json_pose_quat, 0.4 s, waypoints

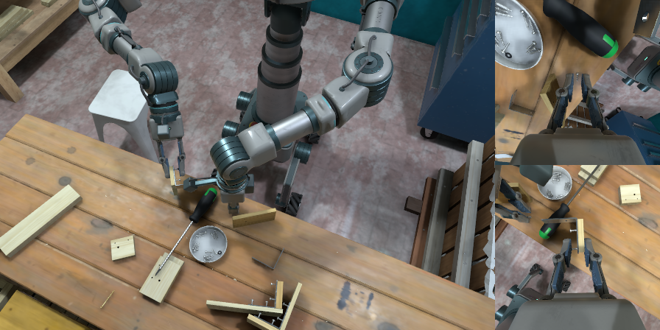R 613 -104 835, 54 29 -79, 51 -86 4, 21. L 626 53 777, -1 0 -100, -93 -37 0, 14. Base. Camera 962 191 1574, -49 -16 -86, -33 94 2
{"right": {"position": [0.613, -0.104, 0.835], "rotation": [0.069, -0.910, -0.257, -0.318], "gripper": 0.021}, "left": {"position": [0.626, 0.053, 0.777], "rotation": [0.000, 0.827, -0.562, -0.004], "gripper": 0.014}, "base": [0.000, 0.000, 0.000]}

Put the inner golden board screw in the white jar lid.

{"right": {"rotation": [0.066, -0.908, -0.260, -0.320], "gripper": 0.015}, "left": {"position": [0.626, 0.052, 0.760], "rotation": [0.000, 0.829, -0.559, -0.001]}, "base": [0.000, -0.001, 0.000]}
